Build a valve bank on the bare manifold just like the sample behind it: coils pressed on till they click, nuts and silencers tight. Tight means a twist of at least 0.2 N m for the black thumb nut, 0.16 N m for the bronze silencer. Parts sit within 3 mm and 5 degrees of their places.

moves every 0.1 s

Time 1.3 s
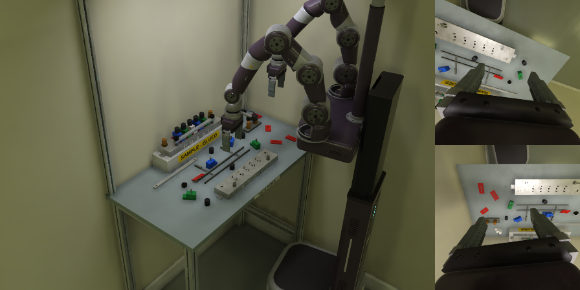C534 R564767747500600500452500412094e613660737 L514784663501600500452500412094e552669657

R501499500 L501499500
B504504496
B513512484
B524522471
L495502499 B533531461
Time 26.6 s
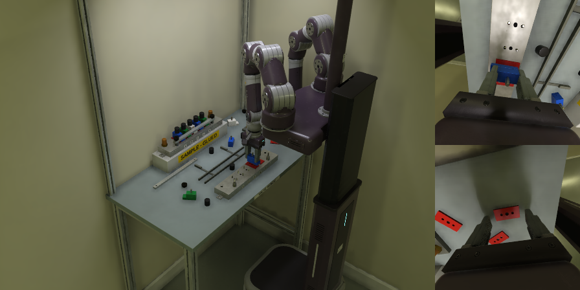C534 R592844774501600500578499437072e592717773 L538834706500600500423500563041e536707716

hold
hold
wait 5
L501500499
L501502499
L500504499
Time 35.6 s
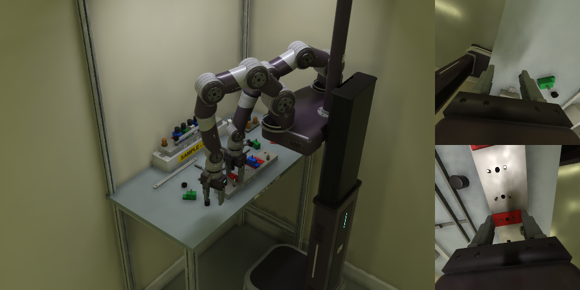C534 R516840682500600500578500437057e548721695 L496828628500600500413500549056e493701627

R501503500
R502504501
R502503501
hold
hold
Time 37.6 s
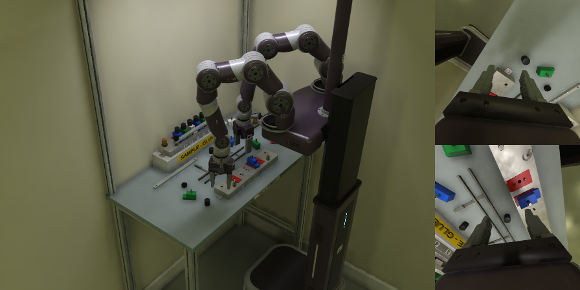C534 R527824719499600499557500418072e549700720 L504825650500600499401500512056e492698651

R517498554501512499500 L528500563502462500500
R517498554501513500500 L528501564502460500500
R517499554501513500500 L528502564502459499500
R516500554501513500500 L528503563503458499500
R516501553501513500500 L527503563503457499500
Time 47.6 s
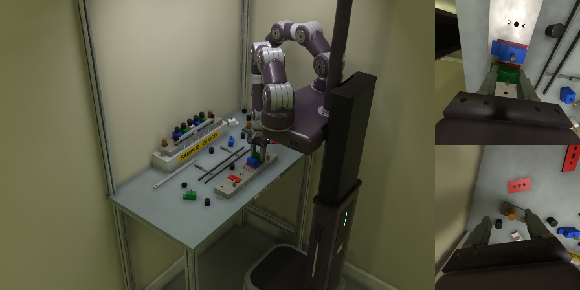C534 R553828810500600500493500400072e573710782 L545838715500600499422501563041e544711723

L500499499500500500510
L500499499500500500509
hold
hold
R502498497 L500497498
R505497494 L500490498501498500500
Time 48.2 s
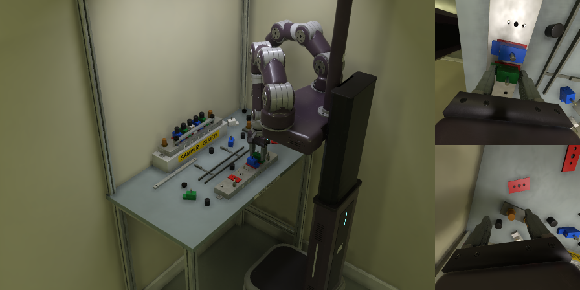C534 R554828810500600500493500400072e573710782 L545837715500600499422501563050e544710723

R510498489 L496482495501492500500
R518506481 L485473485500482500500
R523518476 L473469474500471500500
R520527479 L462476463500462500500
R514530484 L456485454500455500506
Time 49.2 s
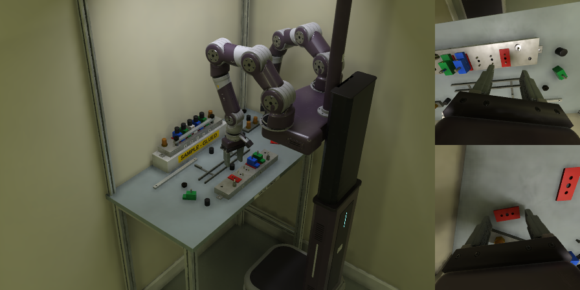C534 R565844799500600500493500400072e575719782 L515819677501600501422501437056e500694685

L485492435499454500500
L490494439498460500500
L495498447498469500500
L497504464498480501500
L499507480498488501500
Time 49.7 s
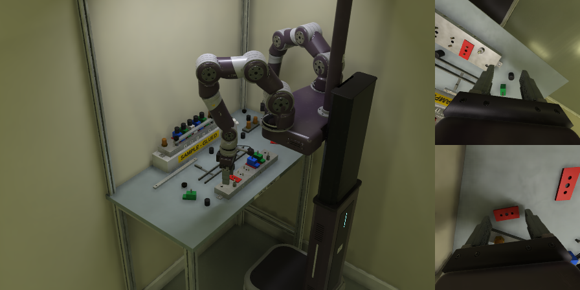C534 R565844798500600500493500400072e575719782 L510817648500600501477501403056e491693645

L501504492
L501500497499498500500
L501499499
hold
hold
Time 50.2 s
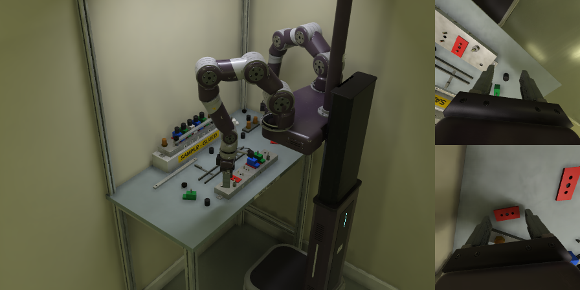C534 R565844799500600500493500400072e575719782 L510818646500600500482500402056e491694643

hold
R501500500 L501500500
R502500501
hold
hold
hold
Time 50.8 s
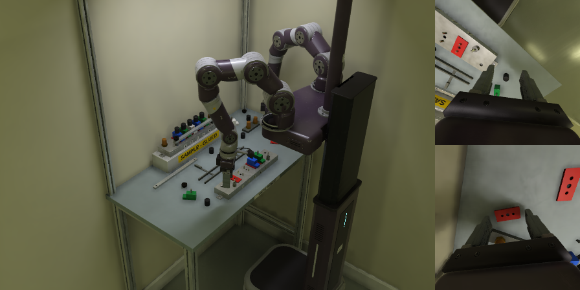C534 R565844799500600500493500400072e575719783 L510819646500600500482500402056e491694643

R501503499
R500508500
R500509500
R501508500
R501506500
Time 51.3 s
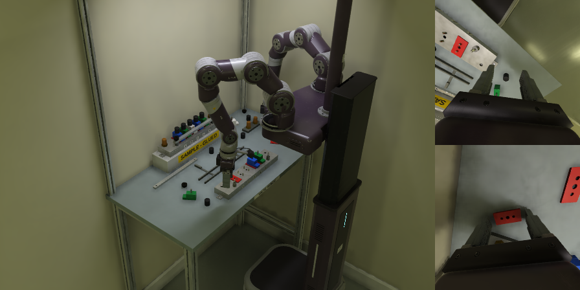C534 R565848799500600500493500400072e575723783 L510819646500600500482500402056e491694643

R501504500
R501502500
hold
hold
R500499499500500500460
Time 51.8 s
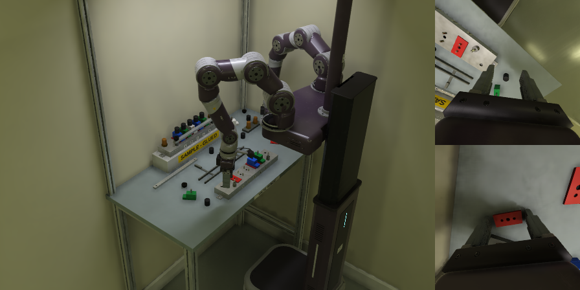C534 R565849799500600500493500400072e575725783 L510819646500600500482500402056e491694643

R500499499500500500460
R501499500500500500460
R501499500500500500490
R501500500500500500490
R501500500500500500490
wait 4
R500492498500499500500
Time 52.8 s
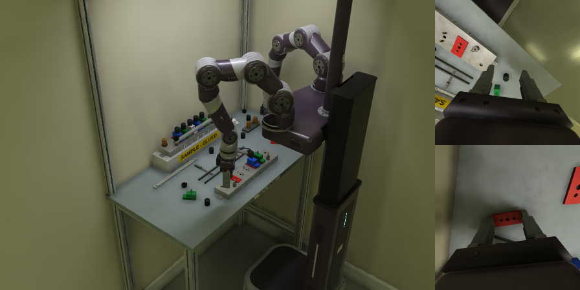C534 R565849799500600500493500400057e575725783 L510819646500600500482500402056e491694643

R499483495500498500500
R495476484500496500500
R491473472500493500500
R487474462500491500500
R485478455499490500500
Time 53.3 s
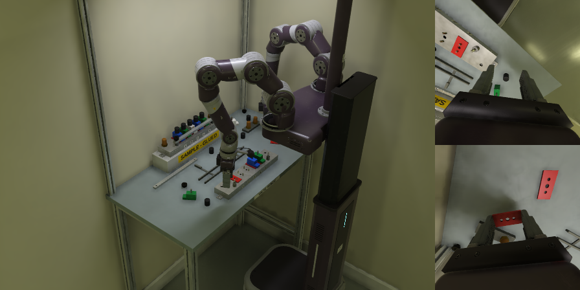C534 R560837788500600501503501400057e570711775 L510819646500600500482500402056e491694643

R484483452499489500500
R484486452499488500500e482485464
R483487452499488500500e487488459
R483488451499487499500e490490456 Le500500500
R483490451499487499500e489492457 L502499500
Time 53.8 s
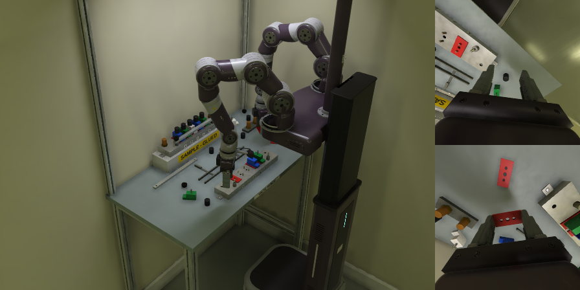C534 R550829761500600500526500403057e561703755 L510819646500600500482500402056e491694643

R482491452500487500500e488492458
R483492451500486500500
R482492451499486500500
R483493450499487500500
R483494450499487500500
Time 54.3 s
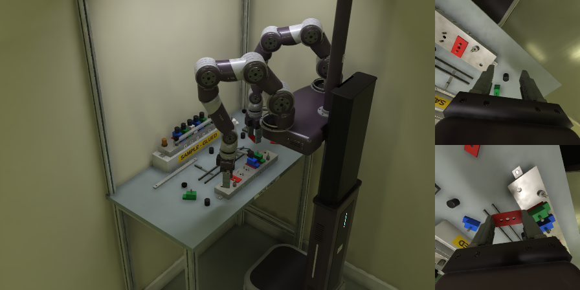C534 R540825734500600501549500413057e555699731 L510819646500600500482500402056e491694643

R483495450499487500500
R482497450499487501500
R482500450499488501500
R482502450499489500500
R483507451499489500500
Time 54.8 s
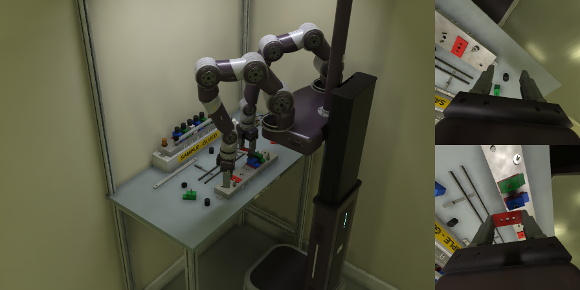C534 R529824707500600501568501427057e553701710 L510819646500600500482500402056e491694643

R484513454499490500500
R487520465498492501500
R492525477498494501500
R497522489499496501500
R500515497
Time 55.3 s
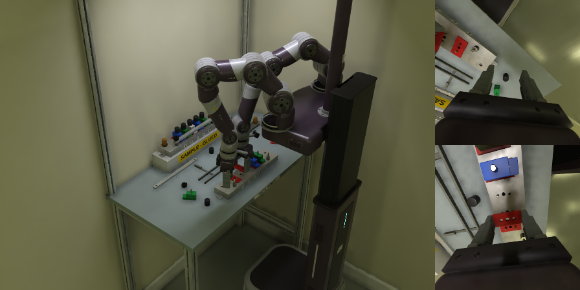C534 R523835690500600500577500437057e551714700 L510819646500600500482500402056e491694644

R501507500
hold
hold
hold
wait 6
R501501501
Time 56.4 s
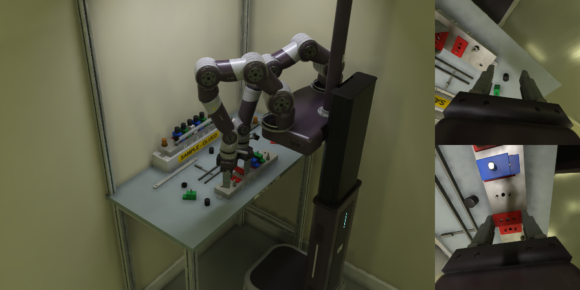C534 R523837690500600500578500437057e550715700 L510819646500600500482500402056e491694644

R501502502
R501502501
R502502500
R502503500
R501503501
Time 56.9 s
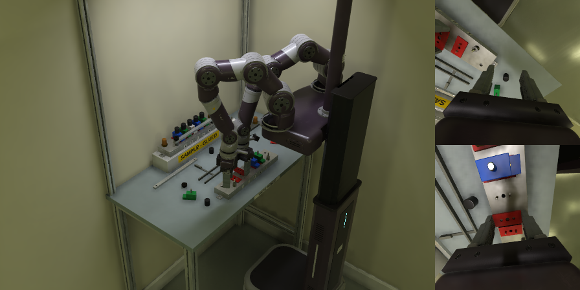C534 R523838691500600500578500437057e550717700 L510819646500600500482500402056e491694644

R501503501
R501503500
R501504500
R501504500
R501504500
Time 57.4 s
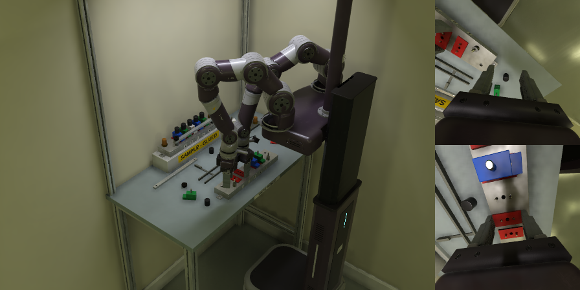C534 R523841691500600500578500437057e550719700 L510819646500600500482500402056e491694644

R501502500
hold
hold
R501500500500500500510
R501500500500500500509
hold
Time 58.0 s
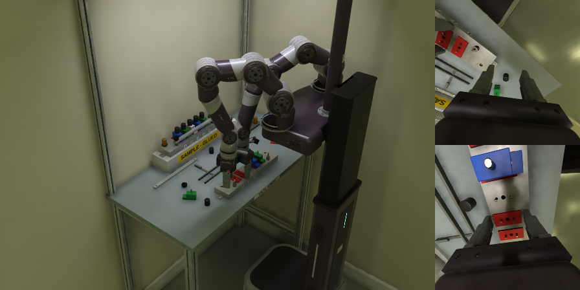C534 R523842690500600500578500437066e550720699 L510819646500600500482500402056e491694643

R502499501
R502495501 L501497503
R502488501500499500500 L502493510
R505480507500498500500 L502492522
R512472517500496500500 L503495537
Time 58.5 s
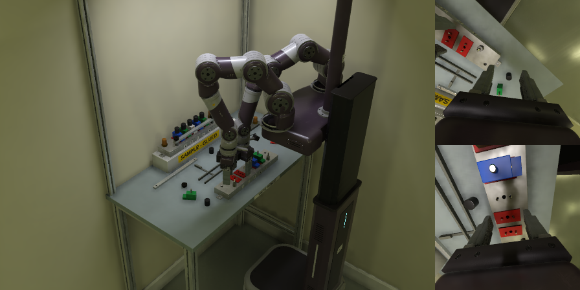C534 R524837692500600500579500438066e550715701 L510817650500600500482500402056e491692651

R518471528500494500506 L504499549
R525479538500493500500 L504501555
R529488544500493499500 L504503556
R530495546500492499500 L505505556
R530500545501491500500 L505506555502501499500
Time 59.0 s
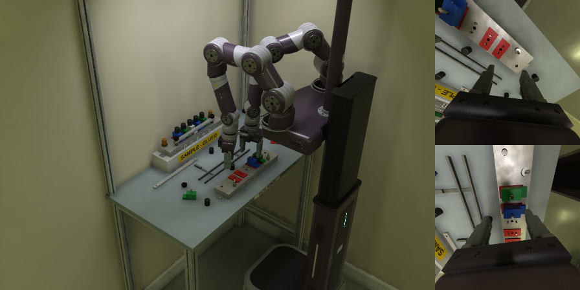C534 R537827712500600499586500449072e553702714 L512818679499600498482498402056e501692687

R530504545501491500500 L504507555
R531506545500491499500 L504507555
R530507545500491499500 L504507556
R529508545500492500500 L503508556
R529509545501492500500 L503508555
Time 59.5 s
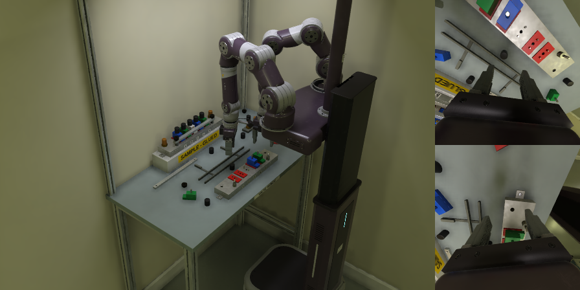C534 R553831737500600499593500464072e558704736 L513823710500600499481499402056e516695707

R528510545501491500500 L503508555
R527511544501492500500 L503508555
R525513543501493500500e520514540 L503509555
R523516540502493500500 L503510554
R519517533502495499500e517518528 L503511553
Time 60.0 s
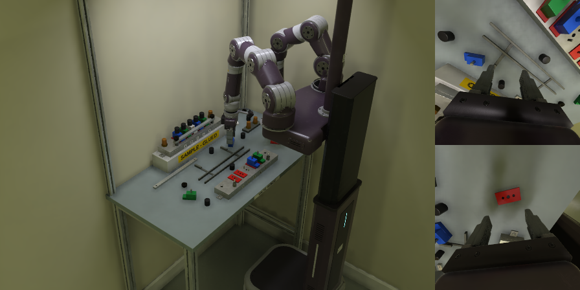C534 R569839761500600499598500479072e572712759 L515828740500600499481499402056e525705719

R512515520501497500500 L503511550
R506511508501498500500 L502510540
R502505502 L501509526
L500507514
L500503506
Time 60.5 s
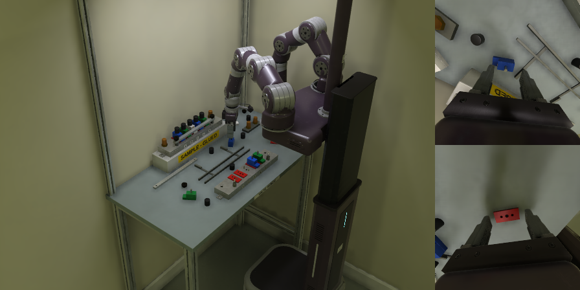C534 R572844767500600499598500482072e574717764 L516834759500600499481499402056e529717724

L500501501
hold
hold
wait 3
R499499498 L500499498
hold
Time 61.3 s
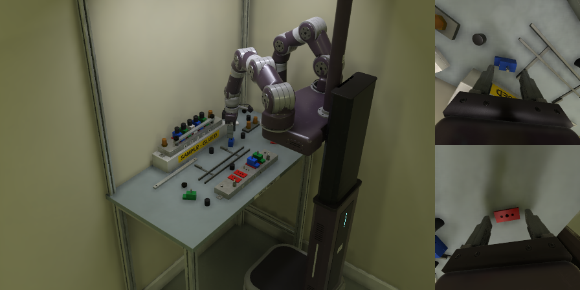C534 R572844767500600500598500482072e574717764 L516834760500600500481500402056e529718724

hold
hold
L500505498
L500511498
L500516498
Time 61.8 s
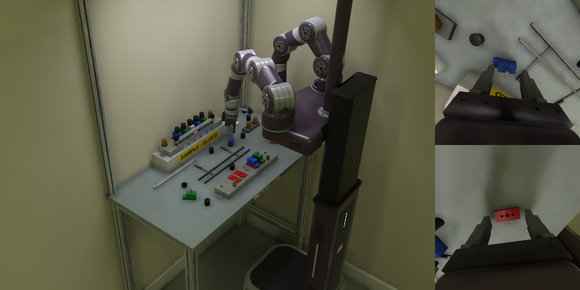C534 R572844767500600500598500482072e574717764 L516838759500600499481499402056e529720724

L500518498
L500517498
L500513499
L500509499
L500506499
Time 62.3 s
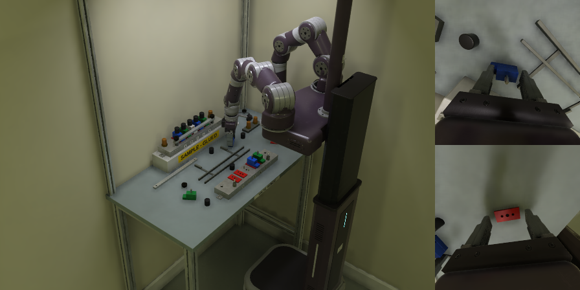C534 R572844767500600500598500482072e574717764 L516846759500600499481499402056e528729724

L500503499
hold
hold
L501499498501500500460
L501499498501500500460
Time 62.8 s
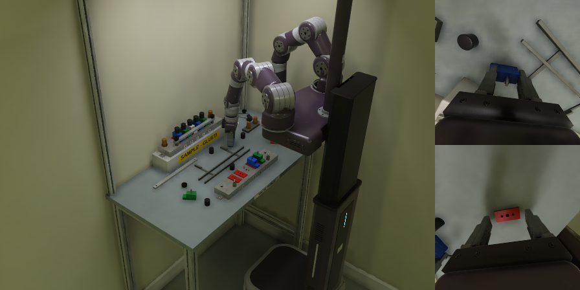C534 R572844767500600500598500482072e574717764 L516847759500600500481500402041e528730724

L500499499500500500460
L500499500500500500490
L500499499500500500490
L500499499500500500490
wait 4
L501492497500502500500
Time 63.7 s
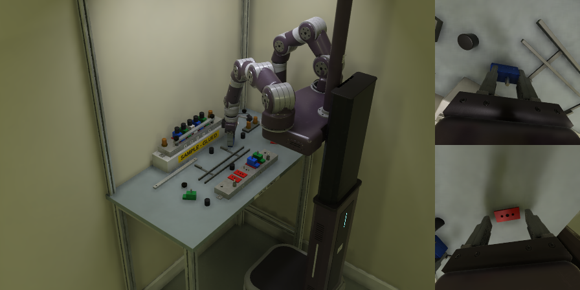C534 R572844767500600500598500482072e574717764 L516846759500600500481500402041e528730724

L501484493500507500500
L501479481500515500500
L501477466500523500500
L501478453499533500500
L501482444499540500500
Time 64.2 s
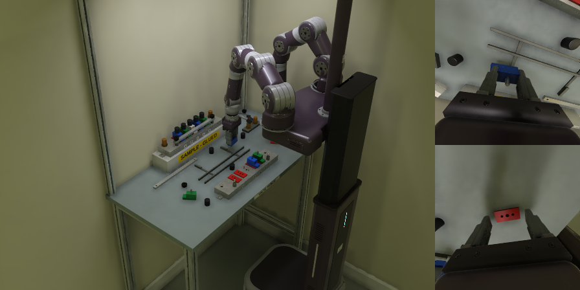C534 R572844767500600500598500482072e574717764 L516835743500600501441501420041e526714721

L502486442499543501500
L502490443498544501500
L502492444498545500500
L502493445499545500500e484490481
L501494444499545501500
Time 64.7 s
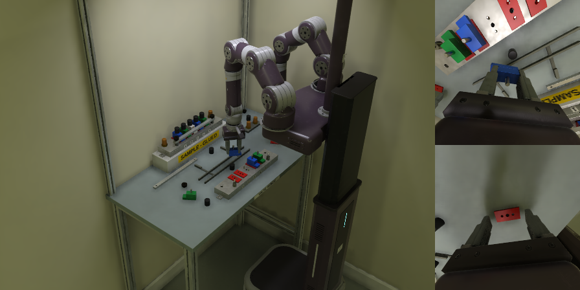C534 R572844767500600500598500482072e574717764 L517830712500600501400500492041e519703712

L500495442499545501500
L502496440499542501500
L502497441499538501500
L502501450499530501500
L502505463499521501500
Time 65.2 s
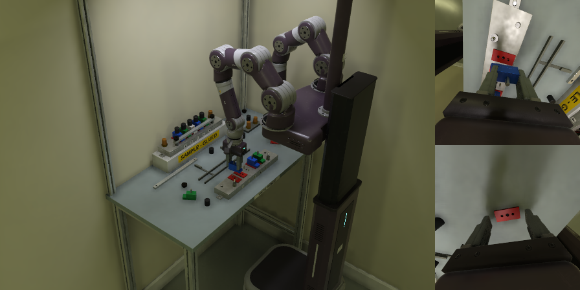C534 R572844767500600500598500482072e574717764 L518829684501600501418500558041e505704696

L502509479499512501500
L501510493
L501506499
hold
hold
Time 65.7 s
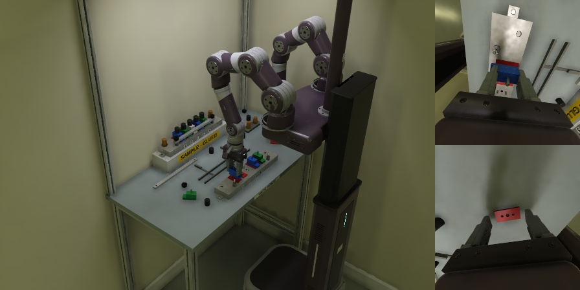C534 R572844767500600500598500482072e574717764 L518833681500600500422500563041e502708692

hold
hold
hold
L500500500
L501500501
hold
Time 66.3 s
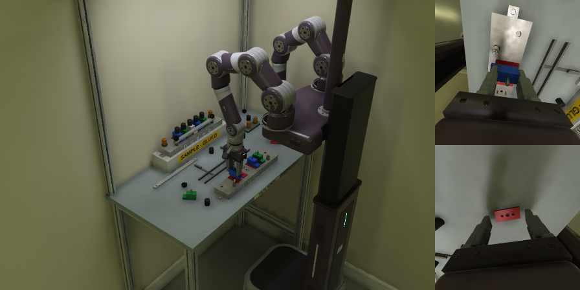C534 R572844767500600500598500482072e574717764 L518833681500600500422500563041e502709693

hold
hold
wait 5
L501500499
L501502499
L501504500
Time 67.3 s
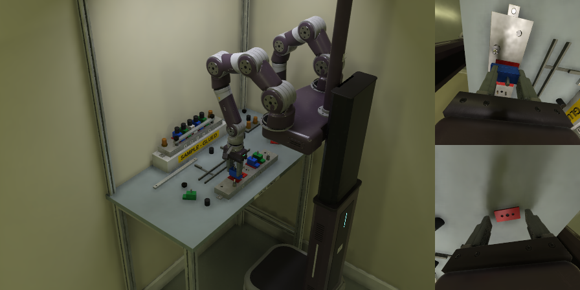C534 R572844767500600500598500482072e574717764 L518834681500600500422500563041e502709693

L501504500
L501503500
L501503500
L501504499
L501504499
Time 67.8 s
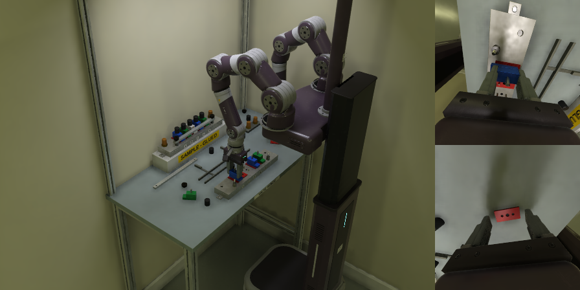C534 R572844767500600500598500482072e574717764 L518837681500600500422500563041e502712693

L500503499
L500503500
L500502500
hold
hold
R500504498
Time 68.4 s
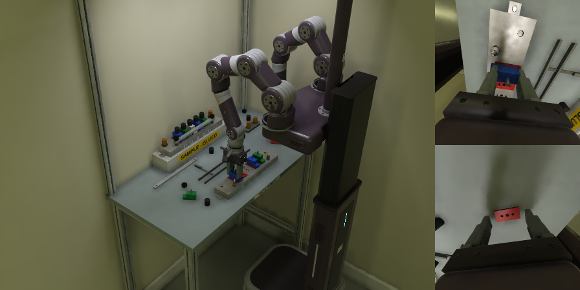C534 R572844767500600500598500482072e574717764 L518837681500600500422500563041e502713693

R500508497
R500509498
R500508499
R500506500
R500504500
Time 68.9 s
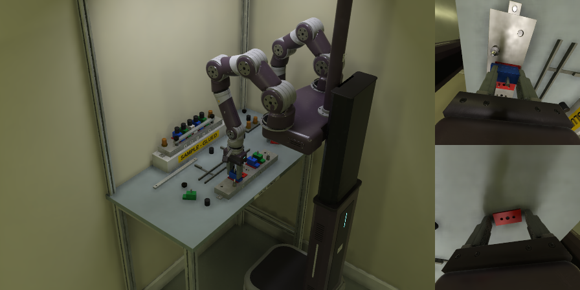C534 R572849766500600500598500482072e573722764 L518837681500600500422500563041e502713693

R501502499
hold
hold
R501499499500500500460 L501501499500500500510
R501499499500500500460 L501502499500500500509
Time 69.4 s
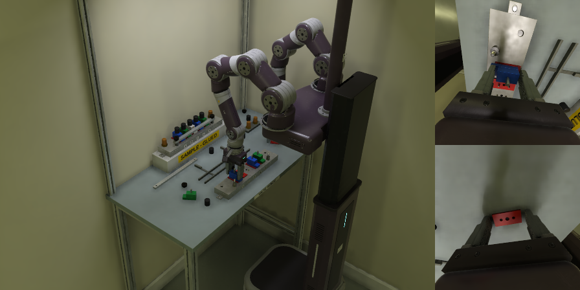C534 R572849766500600500598500482059e573722764 L518838681501600500422501563051e502713693

R500500500500500500460
R500500500500500500490
R500500500500500500490 L500500500
R501499499500500500490
hold
hold
R500500500
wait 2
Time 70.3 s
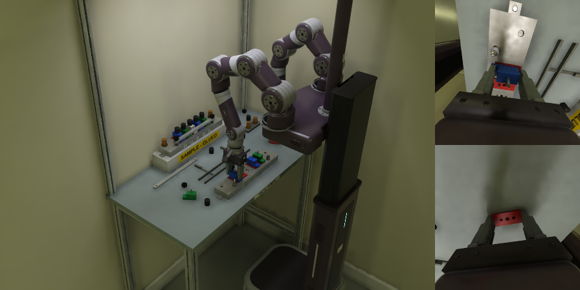C534 R572849766500600500598500482057e573722764 L518838681501600500422501563050e502714693

R500492500 L501493499
R500483499500501500500 L499484498500499501500
R500471496500503500500 L490477493500495501500
R498460493500505500500 L479475487500491500500
R493456485500506499500 L467482481500487500500
